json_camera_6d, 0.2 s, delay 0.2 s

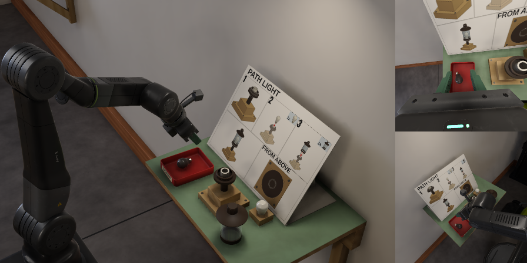R -17 9 1612, 36 40 84, 54 65 -54, 44. Camera 1167, 0 -78 -62
{"arm": {"position": [-0.017, 0.009, 1.612], "rotation": [0.758, -0.652, -0.017, 0.544, 0.646, -0.536], "gripper": 0.044}}

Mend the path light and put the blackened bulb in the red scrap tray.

{"arm": {"position": [0.041, 0.027, 1.558], "rotation": [0.895, -0.433, 0.109, 0.389, 0.638, -0.665], "gripper": 0.044}}
